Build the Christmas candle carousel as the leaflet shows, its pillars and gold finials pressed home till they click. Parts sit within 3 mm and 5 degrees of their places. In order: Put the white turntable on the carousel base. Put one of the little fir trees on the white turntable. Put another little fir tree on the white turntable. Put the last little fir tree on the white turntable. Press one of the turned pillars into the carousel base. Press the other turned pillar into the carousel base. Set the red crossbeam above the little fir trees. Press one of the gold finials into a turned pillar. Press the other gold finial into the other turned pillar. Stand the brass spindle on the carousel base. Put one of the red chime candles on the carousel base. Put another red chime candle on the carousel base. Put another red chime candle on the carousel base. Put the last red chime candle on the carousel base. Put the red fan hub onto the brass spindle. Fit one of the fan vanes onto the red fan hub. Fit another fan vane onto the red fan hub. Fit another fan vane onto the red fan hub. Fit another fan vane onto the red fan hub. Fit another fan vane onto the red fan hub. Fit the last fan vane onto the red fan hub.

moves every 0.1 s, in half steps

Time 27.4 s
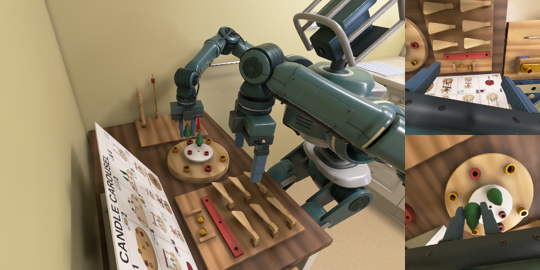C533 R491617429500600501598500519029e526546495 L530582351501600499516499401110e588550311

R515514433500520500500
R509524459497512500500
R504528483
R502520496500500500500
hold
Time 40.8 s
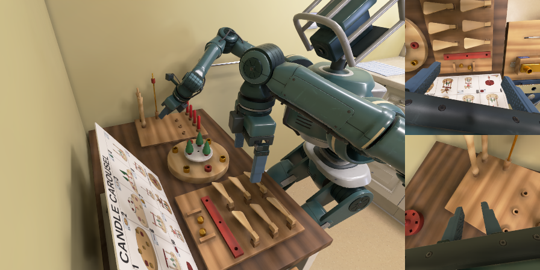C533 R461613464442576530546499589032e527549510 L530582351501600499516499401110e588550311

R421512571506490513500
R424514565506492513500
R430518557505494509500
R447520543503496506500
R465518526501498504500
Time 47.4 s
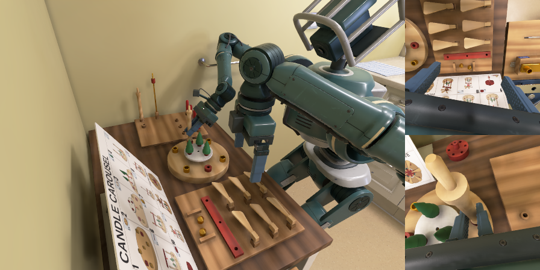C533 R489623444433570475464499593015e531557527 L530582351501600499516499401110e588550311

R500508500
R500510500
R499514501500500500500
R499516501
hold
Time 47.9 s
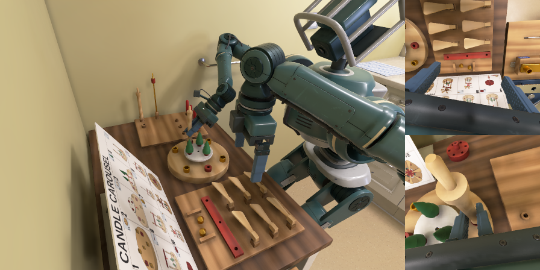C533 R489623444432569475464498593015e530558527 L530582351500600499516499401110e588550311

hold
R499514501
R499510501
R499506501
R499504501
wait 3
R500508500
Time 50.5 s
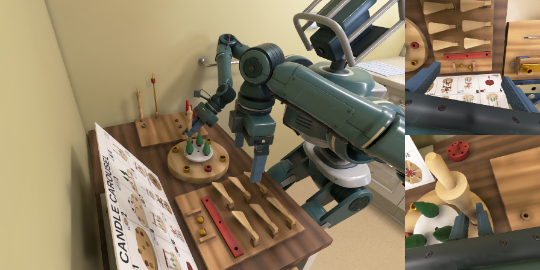C533 R489623444432569474464498593015e530558527 L530582351501600499516499401110e588550311

R499504501501500499500
hold
R500502500
R504496502
R517484507499500499500
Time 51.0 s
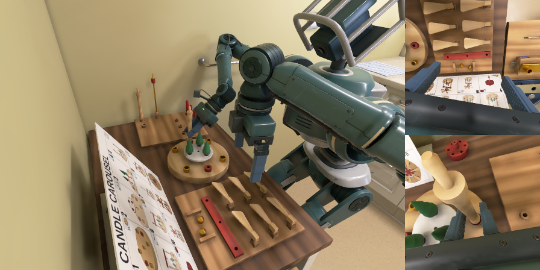C533 R489623444432569475464498593026e530558527 L530582351501600499516499401110e588550311

R529470511
R537462518
R537464529500504500506
R529470547500512500500
R509478564501520499500
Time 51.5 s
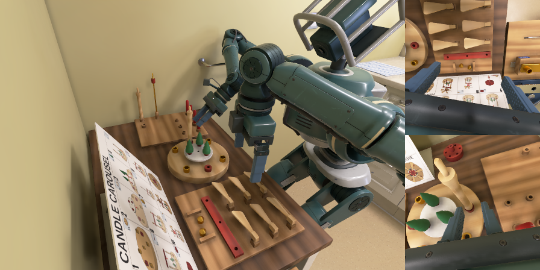C533 R498614453431569478469499595032e537554535 L530582351501600499516499401110e588550311

R482486573501528499500
R459492574501534499500e521498524
R444494569501536501500
R437498562501536501500
R432502556501536499500
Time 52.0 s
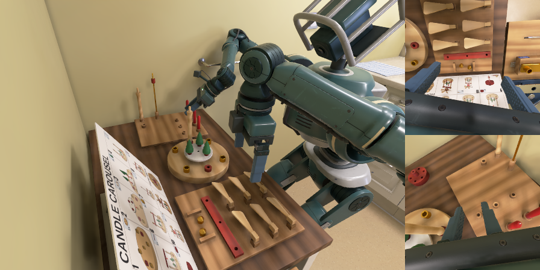C533 R485612471428570501500499600032e542555541 L530582351501600499516499401110e588550311

R431502552501536499500
R428502549500536500500
R428504546501536501500
R428504546501536501500
R428506543500536500500e474498462
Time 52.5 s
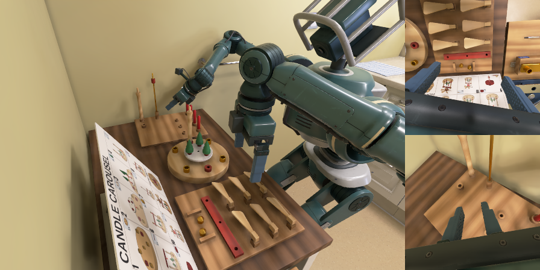C533 R465613484433570525534498594032e536556535 L530582351501600499516499401110e588550311

R426506540500536500500
R425508536501534501500
R426510532500534500500
R426512526500534500500
R427516517501530501500
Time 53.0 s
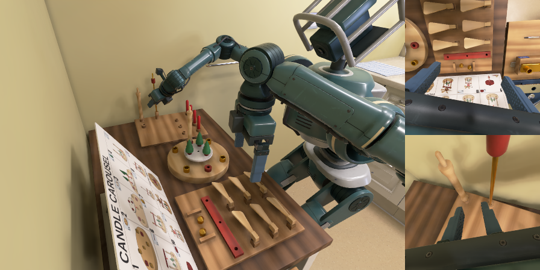C533 R445616493445570546562498578032e527558521 L530582351501600499516499401110e588550311

R435520505501524501500
R451518496
R468512491500504500500
hold
R496502496
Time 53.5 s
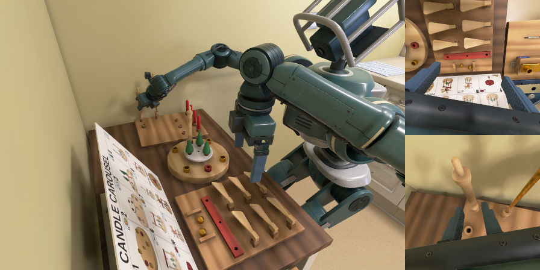C533 R435619492449570551569498572032e522565508 L530582351501600499516499401110e588550311

hold
hold
R497502506500498503500
R491506511498496504500
R485516516
R484524518
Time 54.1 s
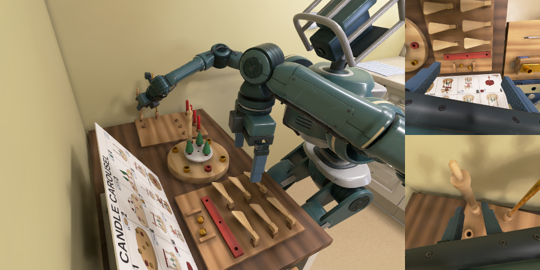C533 R433620494447569549568500574032e522566509 L530582351501600499516499401110e588550311

R481528517
R481526517501500501500
R484522515
R487516512
R493508507
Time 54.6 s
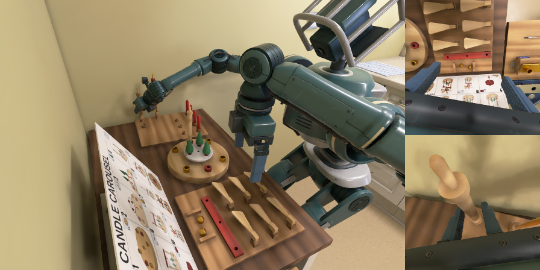C533 R429627498447569550568499573032e521571507 L530582351501600499516499401110e588550311

hold
R500500500
R500500500500500500468
hold
hold
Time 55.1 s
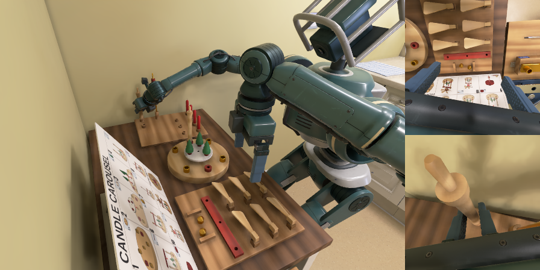C533 R428627499447569550568500573018e520571507 L530582351501600499516499401110e588550311

hold
hold
hold
R500498500
R500482500
R497466497
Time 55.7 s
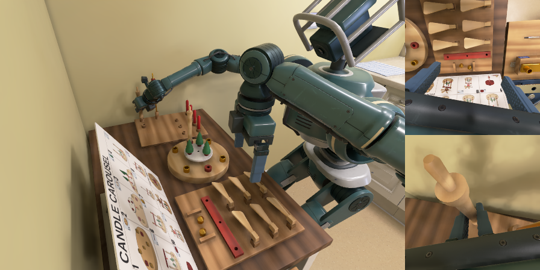C533 R428624498447569550568500573015e521570507 L530582351501600499516499401110e588550311

R487466479500498500500
R474472456500494500500
R475474428500484500500
R488472406500476500500
R508474396500470500500
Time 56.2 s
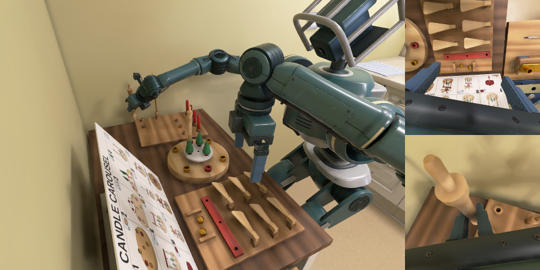C533 R424616481441569542557499582015e519568498 L530582351501600499516499401110e588550311

R525480394500468500500
R539484397500466500500
R549486399500466500500
R556488404500468500500
R561490407500468500500
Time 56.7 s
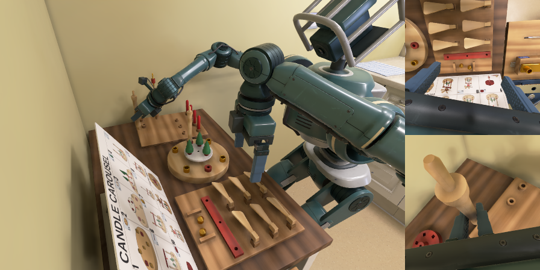C533 R437613454430568522529499596015e521561499 L530582351501600499516499401110e588550311

R566492409499468499500
R568492409499466499500e507474499
R570494410500466500500
R573494410500468500500
R574494415500468500500
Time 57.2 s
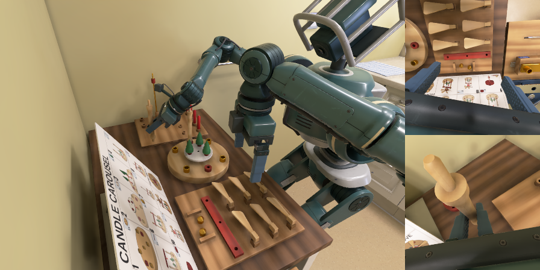C533 R456611429427568500499499600015e522555497 L530582351501600499516499401110e588550311

R576496418500466500500
R581498419501466499500
R582498421500468497500
R587500427499468499500
R593504433500466500500
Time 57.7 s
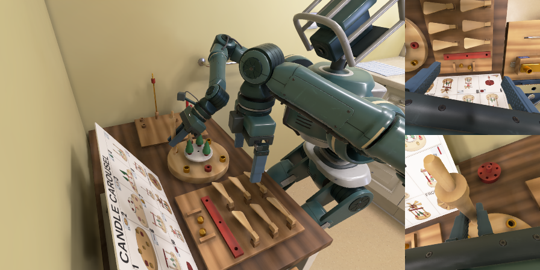C533 R479611409431569478468498595015e523553493 L530582351501600499516499401110e588550311

R598508444500466500500
R600512458500468500500
R597516482500476500500
R586522506500484500500e503494506
R560524516499490499500
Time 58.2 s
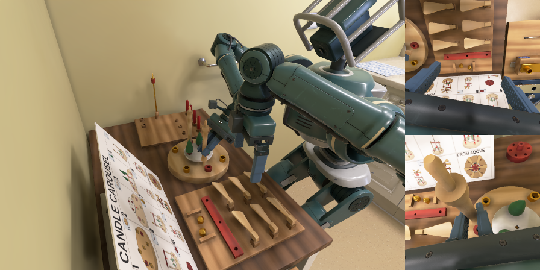C533 R504615403437568463447498585015e524551491 L530582351501600499516499401110e588550311

R533524516
R511516509501500499500
R503506503
hold
hold
hold
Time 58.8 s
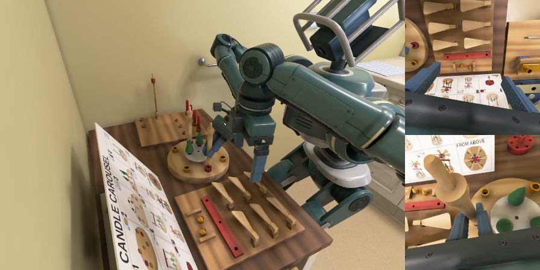C533 R507618405438569463447498585015e523552492 L530582351501600499516499401110e588550311

R499504499
R497508497
R497510497
R499508499
R500506500
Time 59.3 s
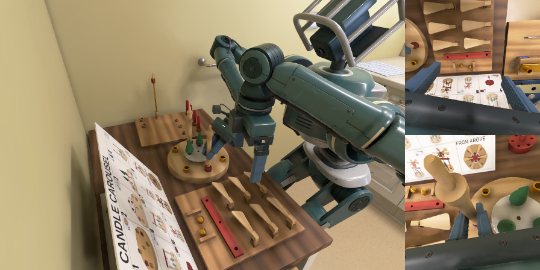C533 R506620404438569463447498584015e523553492 L530582351501600499516499401110e588550311

R500506500
R500508500
R500510500
R500510500
R500508500
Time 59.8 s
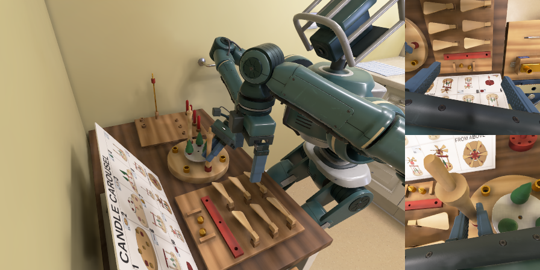C533 R506622404438569463447498584015e522555491 L530582351501600499516499401110e588550311

R500506500
hold
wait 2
R500502500
R500506500
R500508500
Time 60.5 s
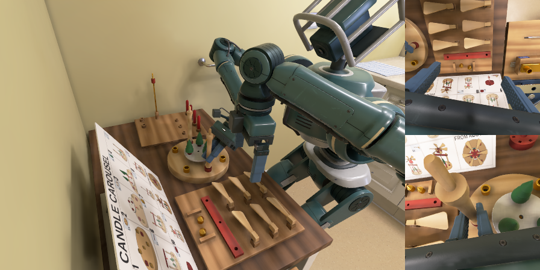C533 R506623404438569463447498585015e522556491 L530582351501600499516499401110e588550311

R500510500
R500512500
R500516500
hold
hold
